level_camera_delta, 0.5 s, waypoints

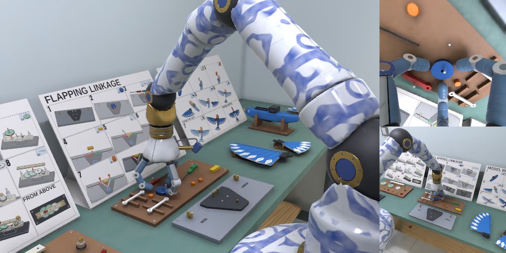R -68 466 883, 0 100 0, -42 0 -91, 46, tips 0 -31 133, 27 15 133, -27 16 133. Base. Camera 485, 0 32 95, 100 -1 0

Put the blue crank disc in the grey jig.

R500510500500500500495t500503500i496498500m504498499
